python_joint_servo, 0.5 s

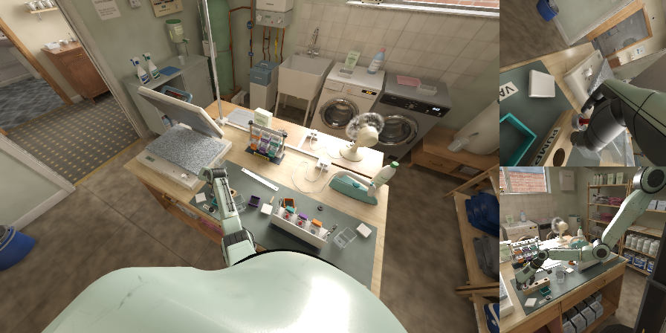R joints -51 24 66 16 -49 -60, 483 549 74, 40 5 -91, -12 99 0, 28, tips 19 23 149, 20 89 150, 8 52 89, -13 49 79. Torso joints 830. Base. Camera 95 40 944, 54 33 -78, 53 -85 0
arm.servo_j([-0.885, 0.416, 1.158, 0.278, -0.863, -1.047])
arm.gripper.move(0.028)
arm.move_thumb(0.019, 0.023, 0.149)
arm.move_index(0.020, 0.089, 0.150)
arm.move_middle(0.008, 0.052, 0.089)
arm.move_ring(-0.013, 0.049, 0.079)
torso.move(0.830)
base.move(0.000, 0.000, 0.000)

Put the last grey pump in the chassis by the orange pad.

arm.gripper.move(0.015)
arm.move_thumb(0.019, 0.031, 0.149)
arm.move_index(0.021, 0.078, 0.150)
